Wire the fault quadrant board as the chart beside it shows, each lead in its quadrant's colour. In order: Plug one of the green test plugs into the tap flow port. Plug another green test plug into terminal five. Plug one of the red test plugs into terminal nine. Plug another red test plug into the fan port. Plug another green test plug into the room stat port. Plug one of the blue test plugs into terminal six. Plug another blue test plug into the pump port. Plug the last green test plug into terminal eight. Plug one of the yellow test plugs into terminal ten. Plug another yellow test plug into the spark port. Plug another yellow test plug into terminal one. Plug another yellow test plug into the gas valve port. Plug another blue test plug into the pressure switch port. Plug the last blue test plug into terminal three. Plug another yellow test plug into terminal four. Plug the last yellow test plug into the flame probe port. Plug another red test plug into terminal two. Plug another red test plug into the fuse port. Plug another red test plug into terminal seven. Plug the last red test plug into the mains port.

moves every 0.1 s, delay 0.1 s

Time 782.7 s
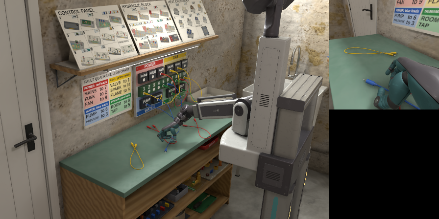C521 R504746736495587450401502514020t517521605i517575605m506536587r491531578l481532571e548695742

R497518481
R497517482t501504500i501495500
R498514486t501503500i501495500
R498510490i501495500
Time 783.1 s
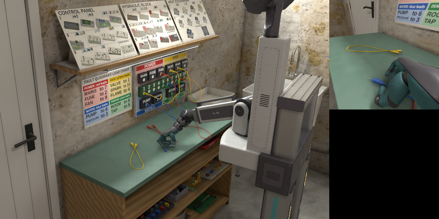C521 R503752729495587450401502515013t517525604i517570605m506536586r491531578l481532571e548700736

R499509495t500502499i500495499
R499508499t500503500i500495499
R500507501t500503500i500495499
R500506501t500503500
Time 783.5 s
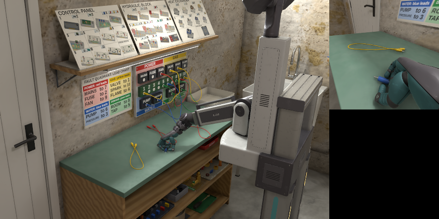C521 R502756726494586450401502515007t518528604i518564604m506536586r491531578l481532571e548703733

Rt499503500i500497500
Rt499504501i500497501
R500504501t498504501i500497501
R500502501t498505501i500497501
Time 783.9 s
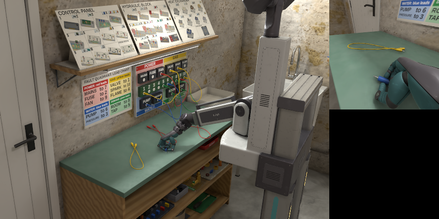C521 R502756726494587450401502515002t519531603i519559603m506536586r491531578l481532571e547703733

Rt498501500i500500501
Rt499508496i501493496m500499498r500499498l501500498
Rt500515492i503487491m500498496r501499496l502499496
Rt501520489i504483487m500498496
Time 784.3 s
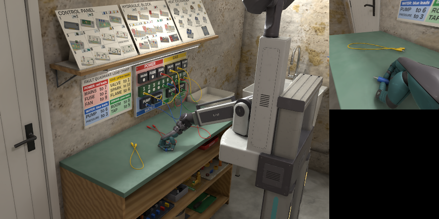C521 R502756726495587450401502515000t519533604i519557603m506536586r491531578l481532570e548703733

Ri504483488m500498496r500499496l502500496
Rm500498496r500499496l502500496
R499499500t500514492i503487492m500499496r500499496l502500496
R499495500t499512493i502489493m500499496r500499496l501500496
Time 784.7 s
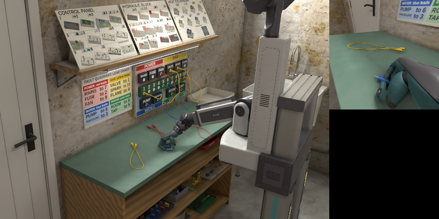C521 R503756726495587450401502515000t519536604i519557603m507534581r492530573l483531565e548703734

R499485502499501500500t500510494i502490494m500499496r500499496l501499496
R500476505499503499500t500505496i501494497m500499496r500499496l500499496
R500471513498506499500t500502497i499496498m500499496r500499496l500500497
R499469522497511498500r500500496l500501499
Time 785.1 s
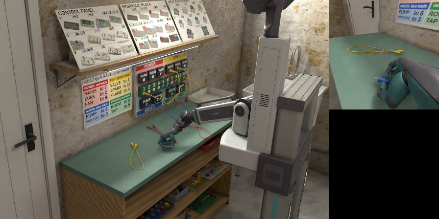C521 R502750727494586450402503517000t518536605i521557603m507532576r492529569l484530560e548698733

R500471530495515497500m500501498l500501501
R501474533495517497500t500503497m500501499
R502477534495518497500t500504497i501494497r500501498
R503478534495519497500m500500498r500500497l501500500
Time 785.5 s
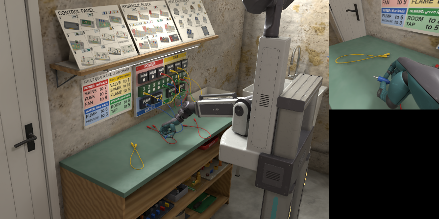C521 R502738738487584447407508536000t518535604i519558604m507533573r492529566l483531558e550688739

R503480534496519496500i501493496l501500499
R504482533497519496500t500505496m500500498
R505484532497519497500
R506483532496519497500m500500499
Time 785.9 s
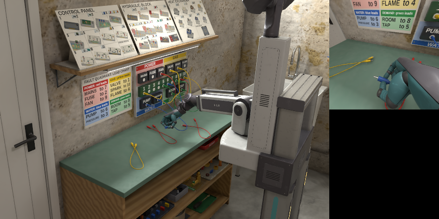C521 R504729752476581447421516559000t518536604i519558604m507533571r492529565l483531557e553680745

R507484531497519496500
R507484532497519496500
R507485531497519497500
R507485530497519497500
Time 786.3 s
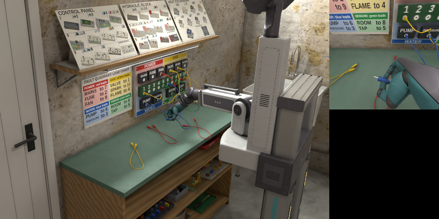C521 R507721766465580451441523578000t518536604i519558604m507533570r492529565l483531557e556673750

R508485530498519496500
R508485529498519496500
R508485529498519496500
R508485529498519497500
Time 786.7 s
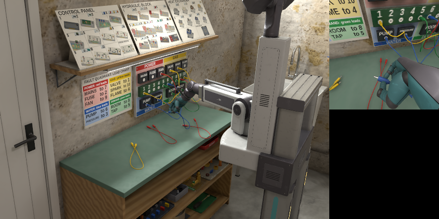C521 R510715779456580458466529590000t518536604i519558604m507533570r492529565l483531557e556666754

R508484530499519497500
R507485529499519497500
R506485529498520496500t501504497r499500498
R505485528498519496500
